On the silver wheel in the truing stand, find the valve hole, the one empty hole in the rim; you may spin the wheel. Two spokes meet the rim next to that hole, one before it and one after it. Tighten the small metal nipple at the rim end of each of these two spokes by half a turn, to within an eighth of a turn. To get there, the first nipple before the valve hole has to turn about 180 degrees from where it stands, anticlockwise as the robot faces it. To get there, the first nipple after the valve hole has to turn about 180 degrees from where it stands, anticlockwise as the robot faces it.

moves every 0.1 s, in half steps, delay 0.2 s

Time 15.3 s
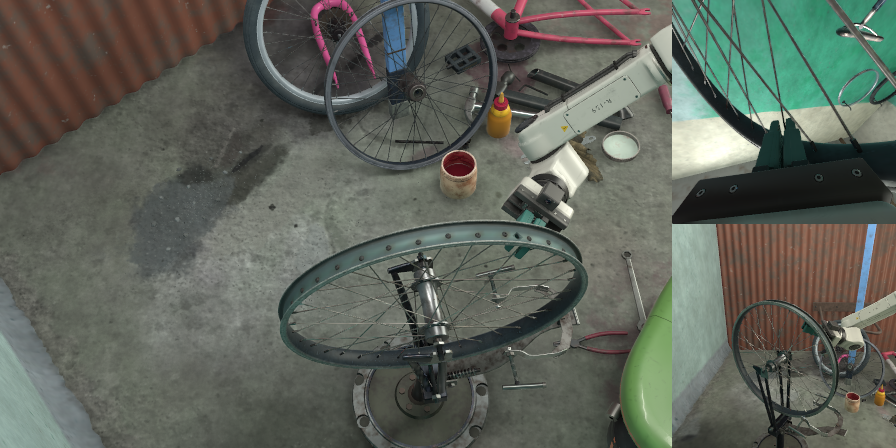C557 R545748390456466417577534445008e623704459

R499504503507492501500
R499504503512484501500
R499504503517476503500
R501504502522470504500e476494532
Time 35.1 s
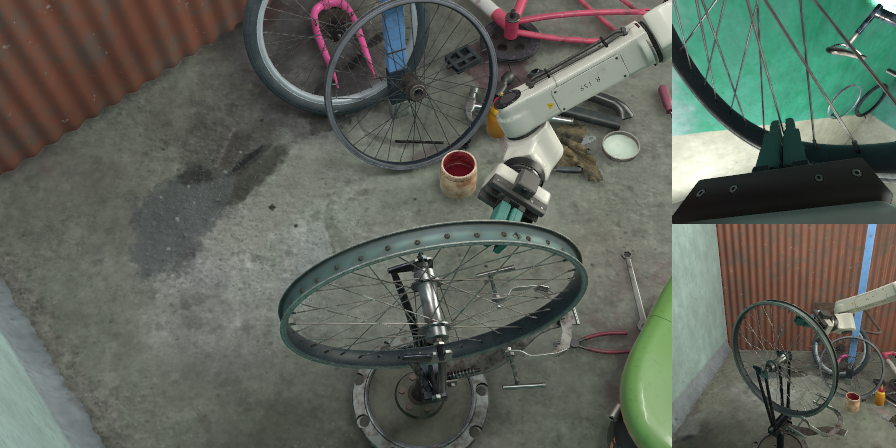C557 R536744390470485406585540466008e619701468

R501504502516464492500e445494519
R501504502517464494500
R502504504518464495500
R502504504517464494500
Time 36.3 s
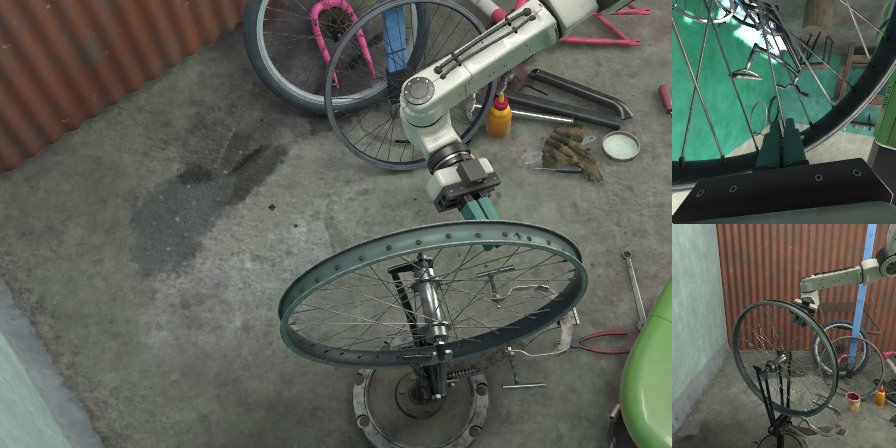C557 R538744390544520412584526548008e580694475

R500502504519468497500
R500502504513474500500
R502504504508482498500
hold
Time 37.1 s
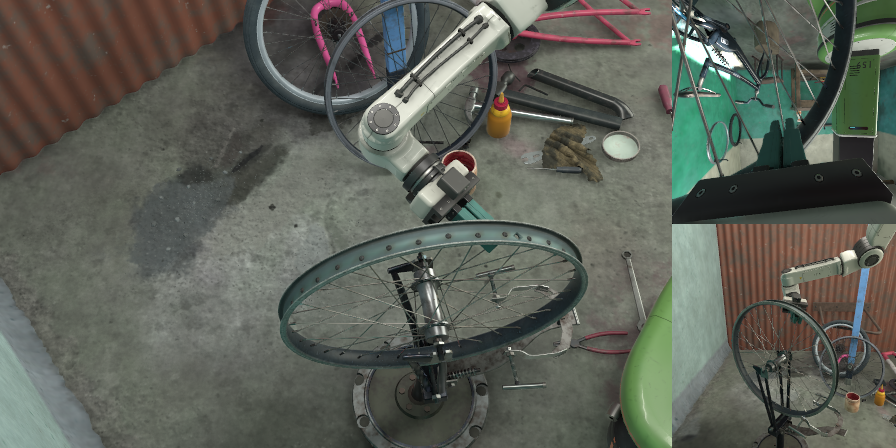C557 R538744390568531433566515574008e564687472

hold
hold
hold
hold
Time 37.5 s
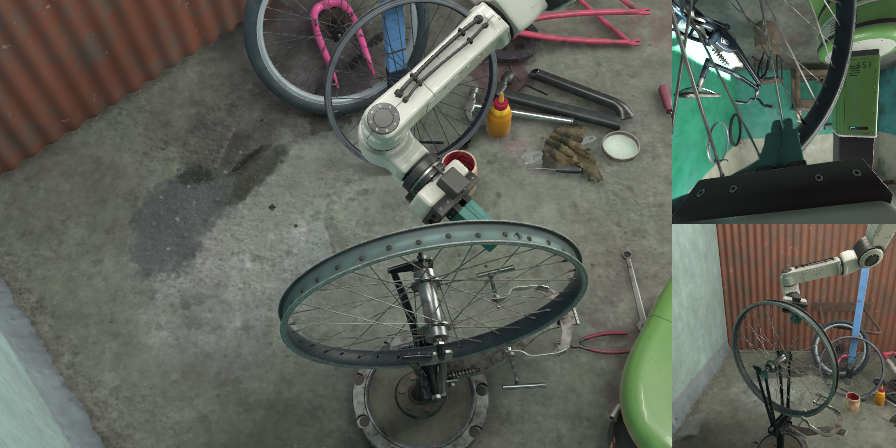C557 R538744391568531434566514574004e564687472

R499504503496502502500
R499504503495508503500
R498504501490516503500
R498502501486526503500
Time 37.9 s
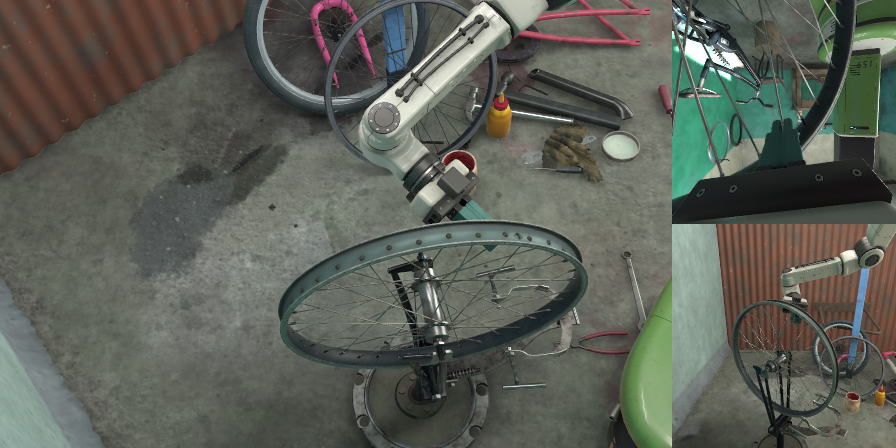C557 R538744390565530430568516571004e565688472

R498502501481532503500e558526508
R497502499479534504500
R497502499479534504500
R497502499479534504500
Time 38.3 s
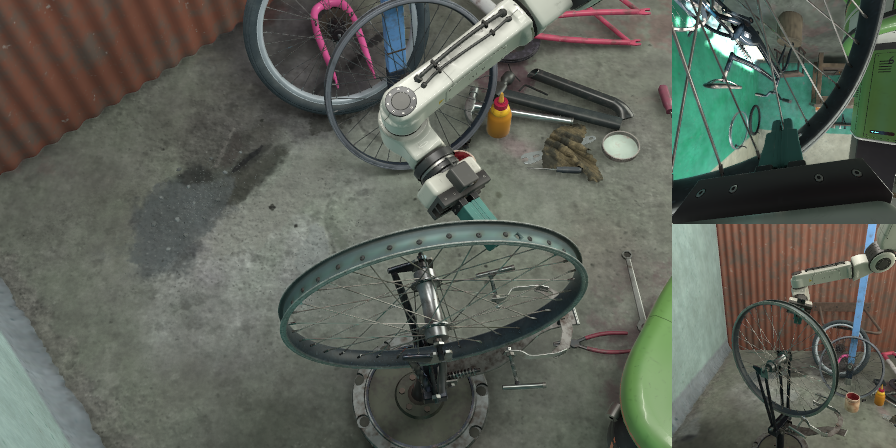C557 R538744390549523416581524554003e578693476

R498502501480534506500
R498502501480532506500e561520487
R497502499480532506500
R497502499482534505500
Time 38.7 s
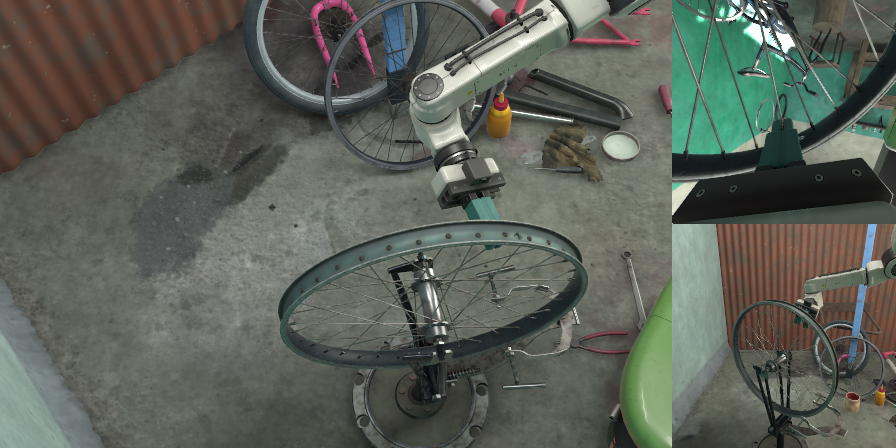C557 R537744390526512404590532528003e594698475

R498502501482534505500
R498502501483534506500
R498502501483534506500
R496502502485534505500
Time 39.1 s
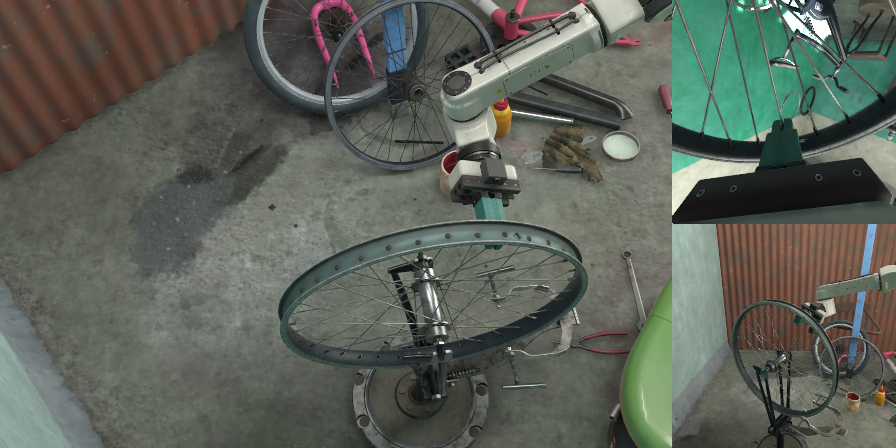C557 R537744390500500400593538500003e607700472

R498502501487528505500
R498504501490520503500
R499504503494512501500
R501504502
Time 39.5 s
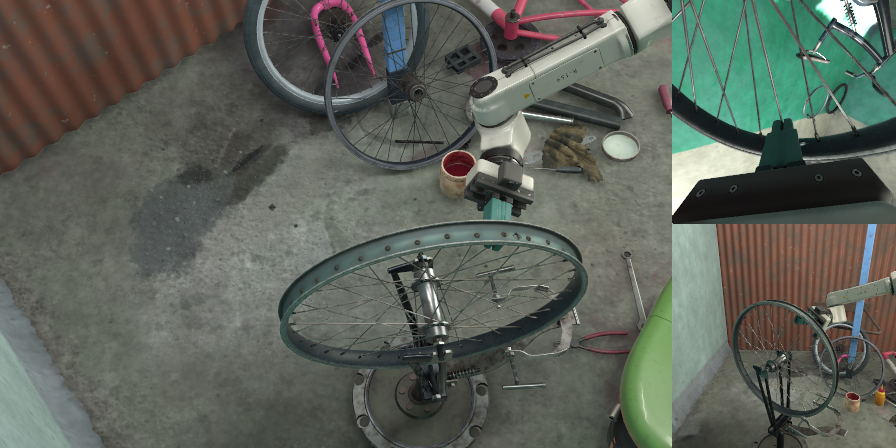C557 R536744390480490403589540477003e616701470

hold
hold
R499504503500500500510
R499504503500500500506
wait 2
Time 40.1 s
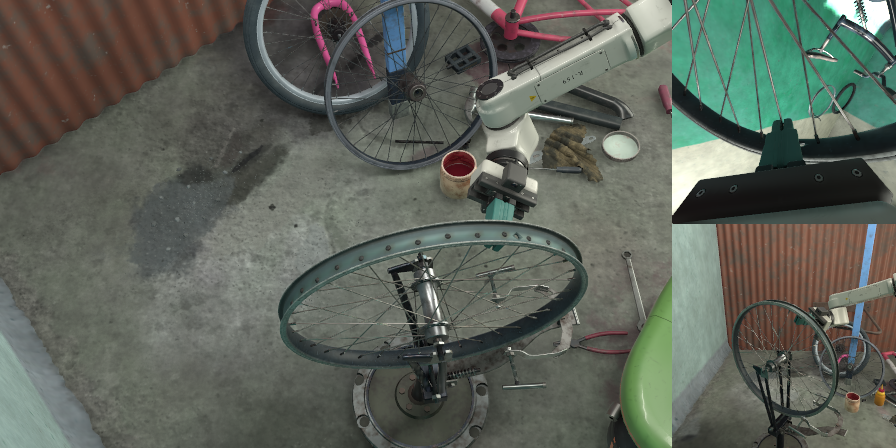C557 R537744390477489403588540475003e617701469

hold
hold
hold
hold
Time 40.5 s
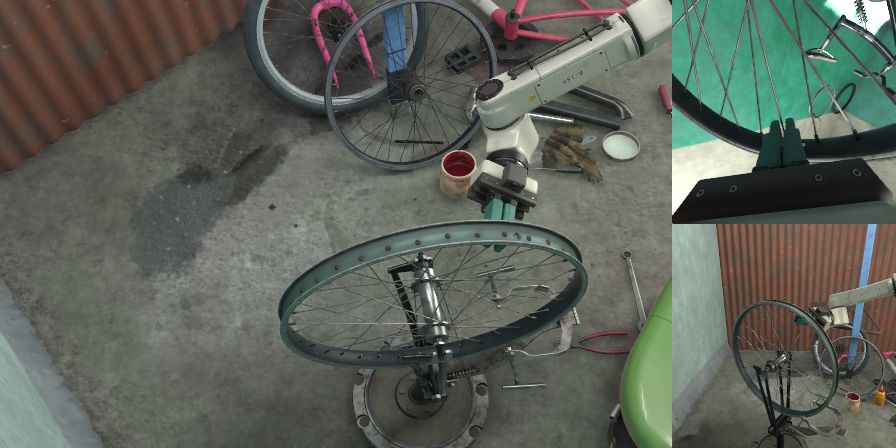C557 R536744390477489403588540475008e617701469

R501504506
R503504514500498500500
R505506531502494499500
R508508550504492498500
R508508568505488497500
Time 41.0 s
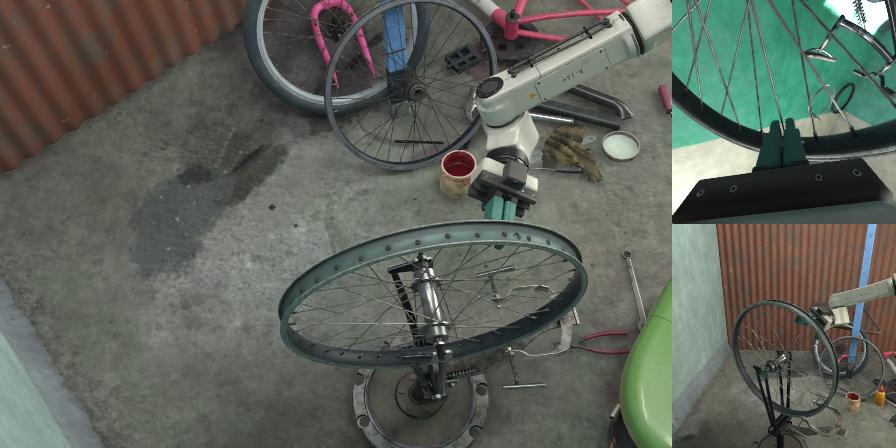C557 R537744393479489403589540477008e616701471

R507508580505486497500
R504508583505486497540e481486532
R501506573504488498540e479486529
R499506559504490498540
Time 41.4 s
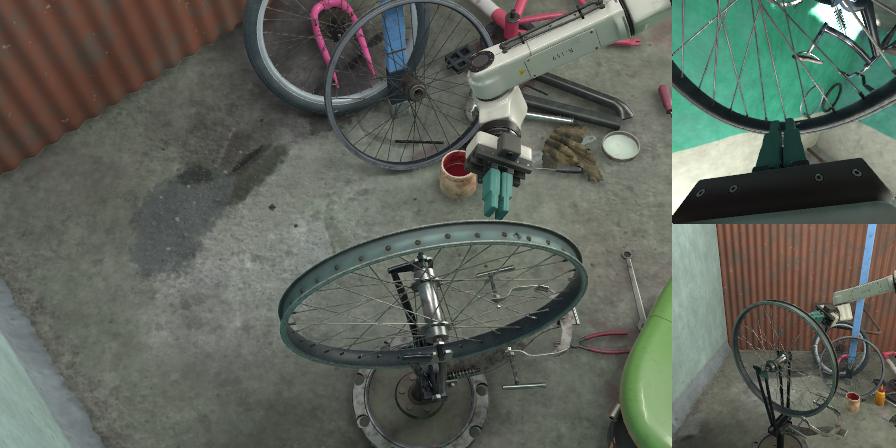C557 R539745408488494401591539486008e614698477

R498504539502494499540
R497504521502498499540
R498504510500500500533
R498504505
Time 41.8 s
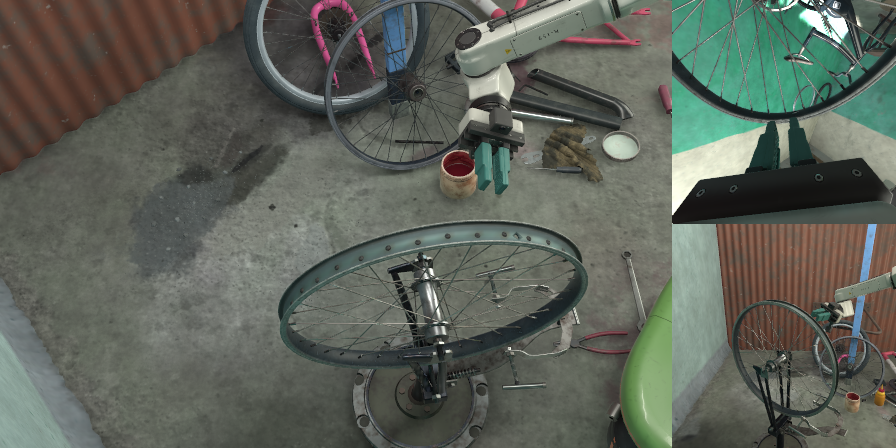C557 R539745417493496400592539492031e611696480

hold
hold
hold
hold
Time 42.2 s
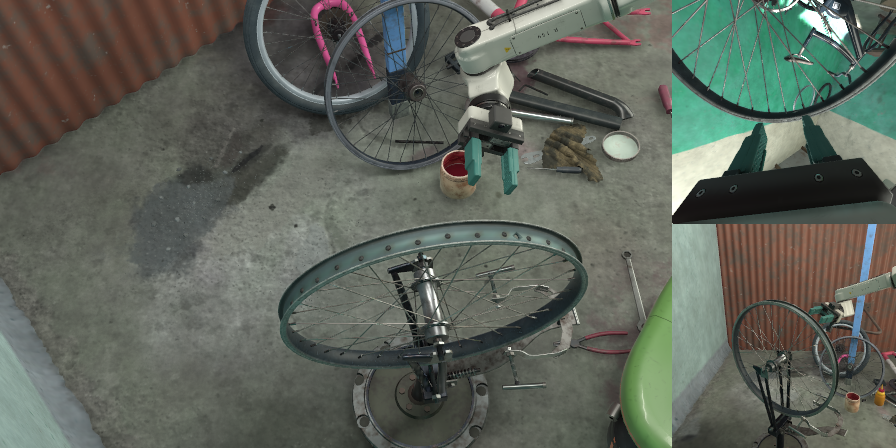C557 R539745417492496400592539491051e611696480

hold
hold
hold
hold
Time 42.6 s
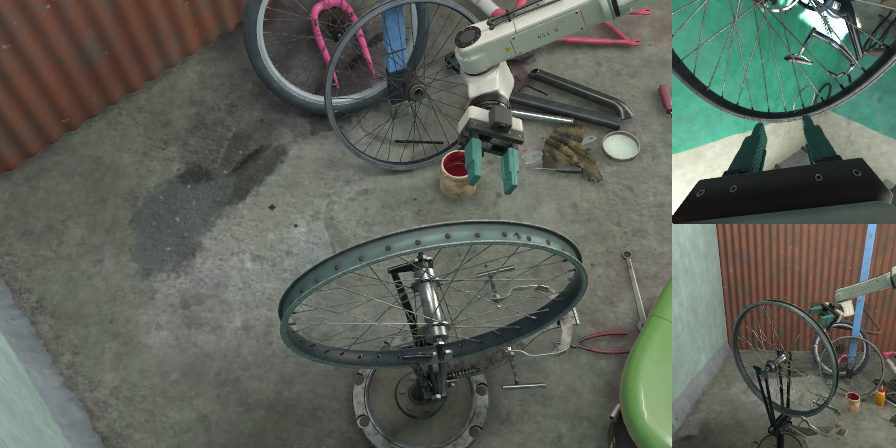C557 R539745417492495400592539491051e611696480

hold
hold
hold
hold
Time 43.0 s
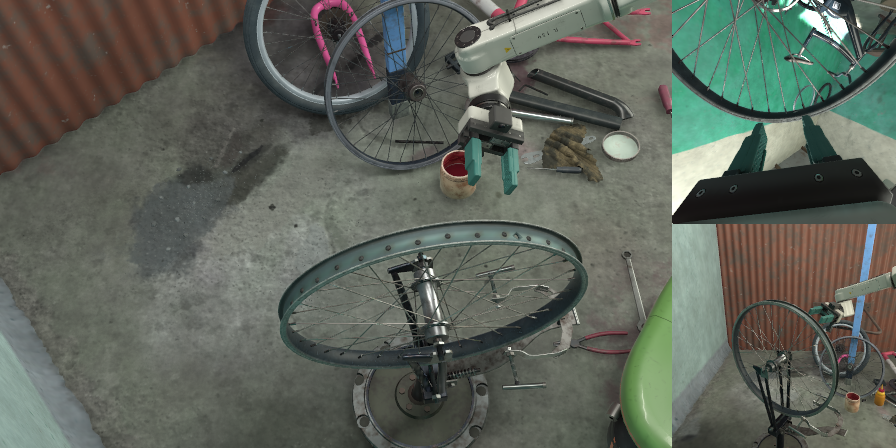C557 R539745417492495400592539491051e611696480

done
